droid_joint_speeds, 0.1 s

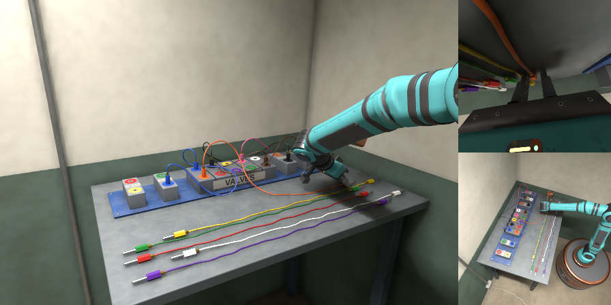R joints 14 7 113 -53 65 109, 645 -311 16, -8 -73 -68, 99 -11 0, 24. Base. Camera 8 513 452, 82 -47 -32, -50 -87 0

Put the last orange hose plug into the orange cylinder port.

[0.00, 0.00, 0.00, 0.00, 0.00, 0.00, 1.00, 0.000, 0.000, 0.00]
